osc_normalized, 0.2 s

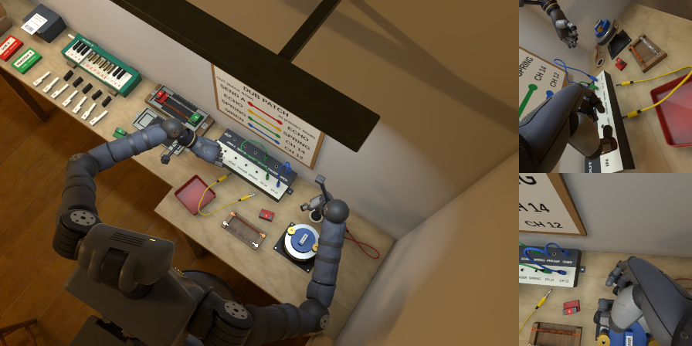R 550 -227 176, -27 58 -77, 82 -28 -50, 13, tips 18 27 107, 18 66 108, 7 43 74, -10 40 66, -21 39 60. L 539 145 111, 19 -13 -97, -2 99 -14, 13, tips 18 -27 106, 17 -67 107, 7 -43 74, -10 -40 66, -21 -39 60. Base. Camera 53 -301 1647, 32 17 -93, 51 -86 2

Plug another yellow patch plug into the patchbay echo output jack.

[0.032, -0.078, 0.043, 0.125, 0.046, -0.118, 0.73, 0.000, 0.000, 0.000, 0.000, 0.000, 0.000, 0.000, 0.000, 0.000, 0.000, 0.000, 0.000, 0.000, 0.000, 0.000, -0.010, -0.082, -0.037, 0.064, -0.090, -0.188, 0.73, 0.000, 0.000, 0.000, 0.000, 0.000, 0.000, 0.000, 0.000, 0.000, 0.000, 0.000, 0.000, 0.000, 0.000, 0.000, 0.000, 0.000, 0.000]
